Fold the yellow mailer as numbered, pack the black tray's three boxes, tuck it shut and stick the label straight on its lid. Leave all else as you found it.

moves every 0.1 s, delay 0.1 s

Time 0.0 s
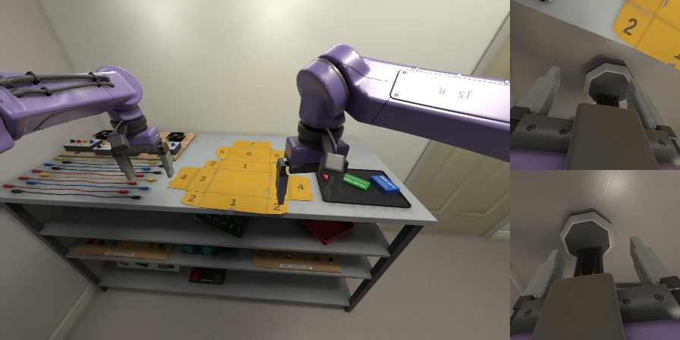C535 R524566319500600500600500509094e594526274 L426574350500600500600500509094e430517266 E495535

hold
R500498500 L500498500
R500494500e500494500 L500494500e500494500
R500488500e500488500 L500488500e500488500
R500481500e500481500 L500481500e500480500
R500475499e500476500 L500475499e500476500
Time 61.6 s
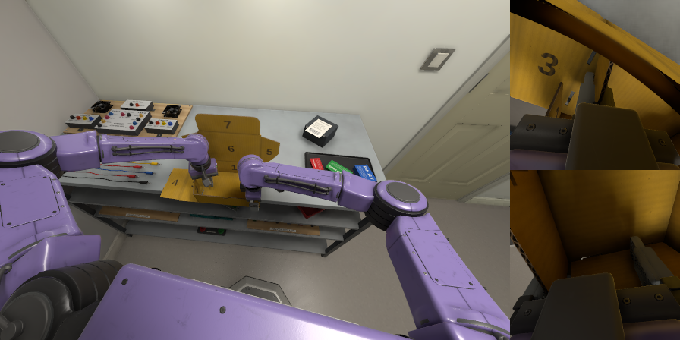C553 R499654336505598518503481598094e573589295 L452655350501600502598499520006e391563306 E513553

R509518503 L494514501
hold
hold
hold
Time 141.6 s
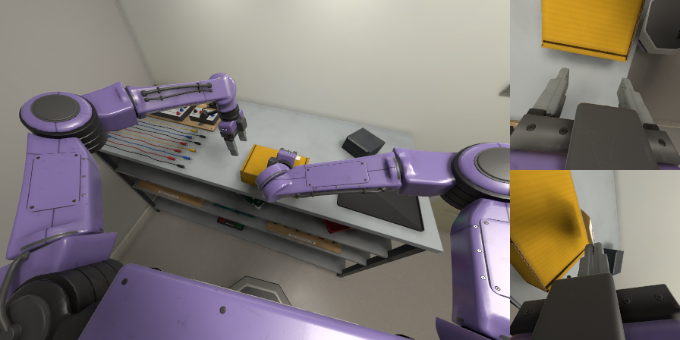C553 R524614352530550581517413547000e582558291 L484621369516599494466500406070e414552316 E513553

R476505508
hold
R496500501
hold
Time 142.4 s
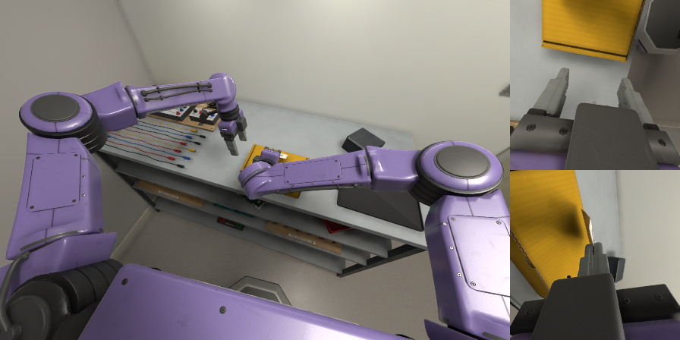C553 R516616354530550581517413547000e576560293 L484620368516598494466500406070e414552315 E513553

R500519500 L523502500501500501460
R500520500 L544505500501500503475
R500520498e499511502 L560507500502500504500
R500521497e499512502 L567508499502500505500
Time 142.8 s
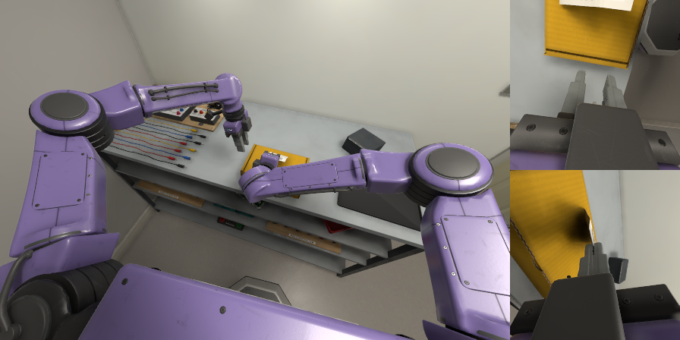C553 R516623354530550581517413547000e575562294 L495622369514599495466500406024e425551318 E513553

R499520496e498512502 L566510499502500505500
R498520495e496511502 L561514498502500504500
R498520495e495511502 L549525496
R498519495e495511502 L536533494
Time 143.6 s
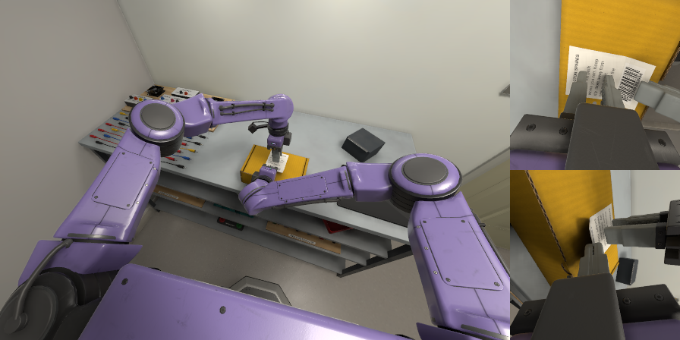C553 R515633352530550582517413547000e573569295 L520635367508600497466500406024e450560321 E513553

L500508500
L500507500
hold
hold
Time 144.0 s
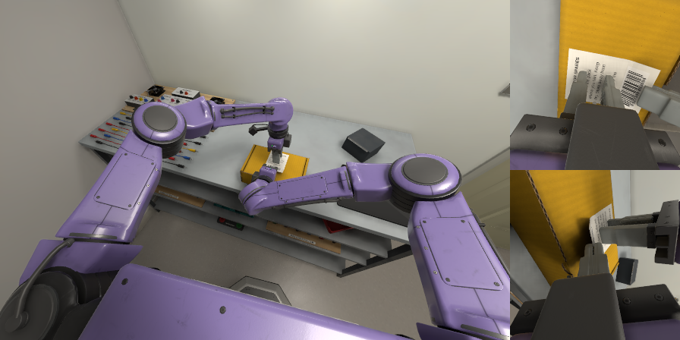C553 R515633353530549582517413546000e573569295 L521636367509600498466501406024e450560322 E513553

R499499499499500500513
R499497498
R497496492
R495496486
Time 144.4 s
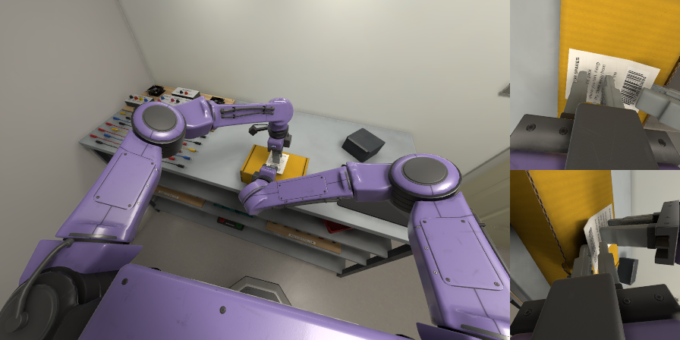C553 R515632352530550581517413547013e573569295 L521636367509600498466501406024e450560322 E513553

R493496483
R492496480
R492494477
R492494476e494497501
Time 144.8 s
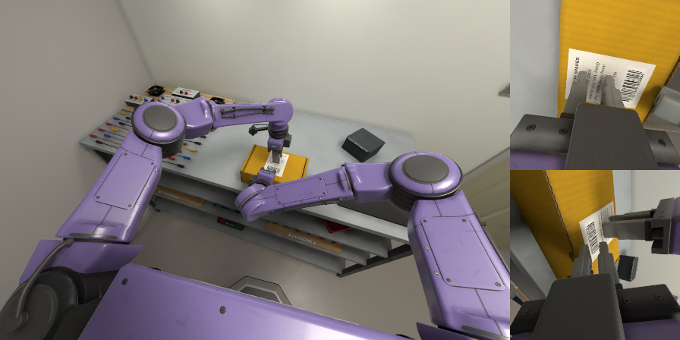C553 R513631346530550581517413547013e571567296 L521636367509600498466501406024e450560322 E513553

R494495482
hold
hold
hold
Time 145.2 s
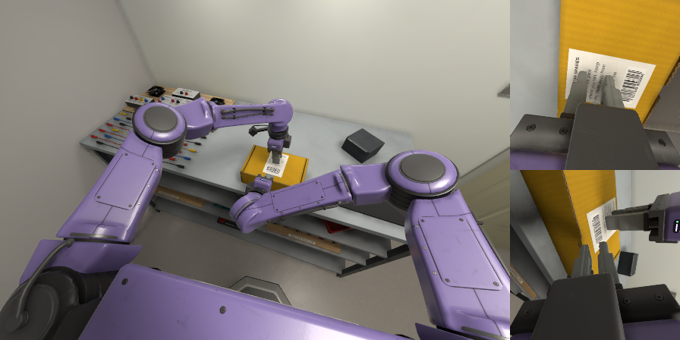C553 R511630340530550581517413547013e570567296 L521637368509600498466501406024e450561322 E513553

hold
hold
hold
R501501503
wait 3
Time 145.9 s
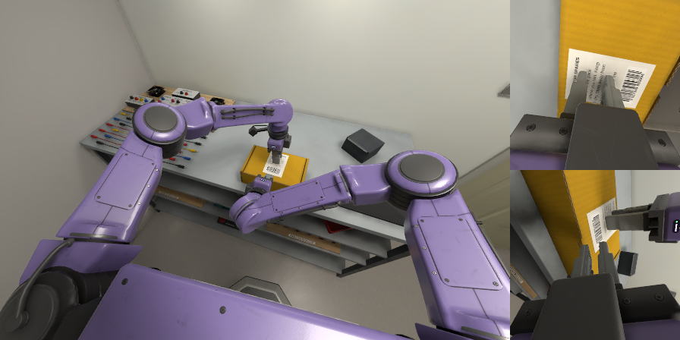C553 R511630340530550581517413547013e570567296 L521637367509600498466501406024e450561322 E513553

hold
R517495492495500504540 L500498500
R534490482489499507540e549486486 L499490496
R548485474485499509536e570483476 L493489480
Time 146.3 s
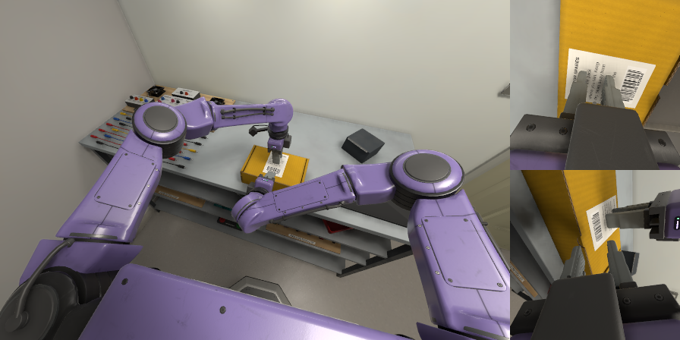C553 R515629337528555579520416551053e577565293 L521636367509600497466500406024e450560321 E513553

R553484469484499509500e573487468 L488491463
R553483468484500510500e575488459 L487499464
R552483468483500510500e572493451 L491506477
R552484470483500510500e569497443 L496512491
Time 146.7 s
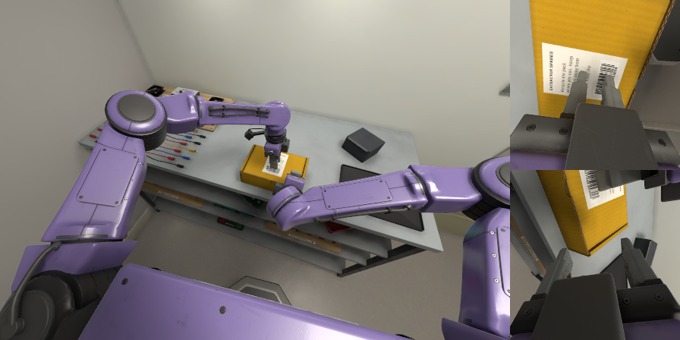C553 R532622328520571567528430566070e602560282 L517634357509600498466501406024e442554321 E513553

R550485472484500509500e561501440 L499513497
R536489480489500507500e541501454 L500510499
R519494488 L499503498
R506498496497500501500 L499489498
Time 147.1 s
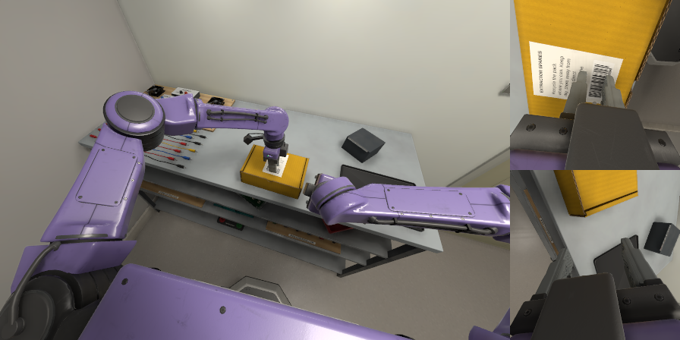C553 R545618320513581557533443575070e617560266 L516637356509600498466501406024e441555321 E513553

R501500500 L494474499499500500540
L476468501501500498540e470482494
L456472498503499496540e447483491
L440478497505499495500e431487486
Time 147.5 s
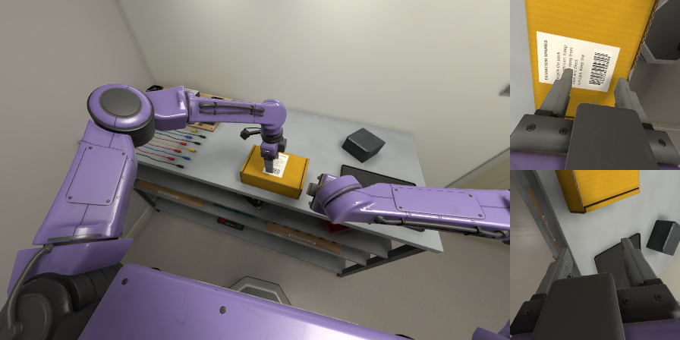C553 R546618320513582556533443576070e617560265 L507627356511599500466503406069e433549319 E513553

L433481497505499494500e426491480
L432483498505499494500e426496474
L433484498505499494500e428502469
L433484497505499495500e430508464
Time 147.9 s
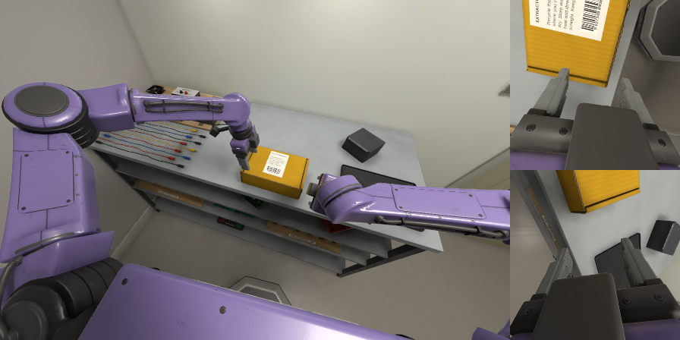C553 R546618320513582556533443576070e618560265 L488622355518598505468511406069e408547311 E513553

L436485497505499495500
L454489497
L475495498502500498500
hold
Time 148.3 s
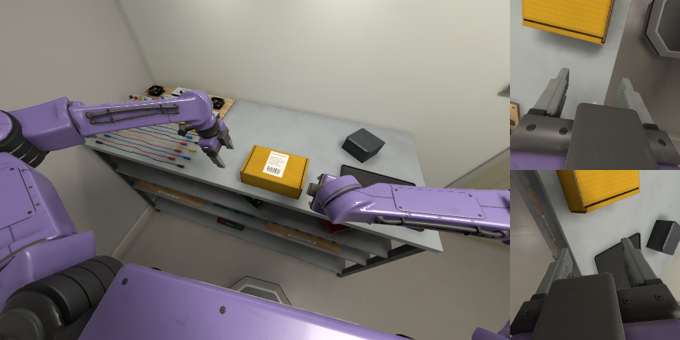C553 R546618320513582556533443576070e618560265 L472618354523597510470517406069e392551301 E513553

hold
L501500501
hold
hold
